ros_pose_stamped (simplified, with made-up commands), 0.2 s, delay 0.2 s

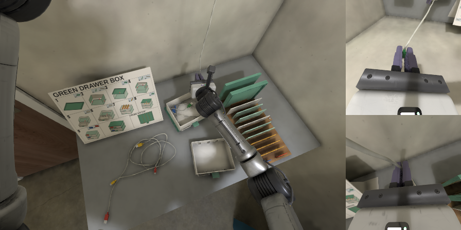R 664 38 229, 87 38 -32, 40 -92 0, 3. L 666 50 684, 34 -21 -92, -39 86 -34, 10. Base. Head 17 66. Camera 217 18 802, 39 12 -91, 29 -96 0
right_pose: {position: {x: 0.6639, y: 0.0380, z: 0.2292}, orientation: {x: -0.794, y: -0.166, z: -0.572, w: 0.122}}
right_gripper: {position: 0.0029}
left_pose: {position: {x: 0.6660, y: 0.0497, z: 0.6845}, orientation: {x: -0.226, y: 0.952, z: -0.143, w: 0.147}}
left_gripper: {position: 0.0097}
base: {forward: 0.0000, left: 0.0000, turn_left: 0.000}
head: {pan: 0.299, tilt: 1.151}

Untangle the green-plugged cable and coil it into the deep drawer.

right_pose: {position: {x: 0.6703, y: 0.0475, z: 0.1808}, orientation: {x: -0.794, y: -0.166, z: -0.572, w: 0.122}}
right_gripper: {position: 0.0000}
left_pose: {position: {x: 0.6744, y: 0.0610, z: 0.6369}, orientation: {x: -0.288, y: 0.941, z: -0.128, w: 0.123}}
left_gripper: {position: 0.0000}
base: {forward: 0.0001, left: -0.0001, turn_left: 0.000}
